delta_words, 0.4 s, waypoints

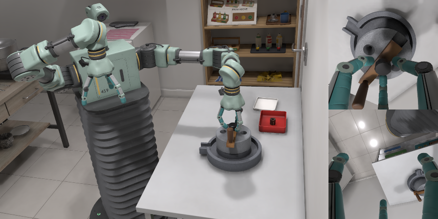R -276 560 1167, 0 100 0, 91 0 42, 142, tips 0 -82 147, 71 41 147, -71 41 147. L 192 798 1263, 0 100 0, 64 0 77, 42, tips 0 29 147, 25 -15 147, -25 -15 147. Base. Camera 953, -6 48 88, 99 11 0

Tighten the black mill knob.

R right 0 L right 0 ccw 53 close 24t500488500i489507500m511506500 B500500500
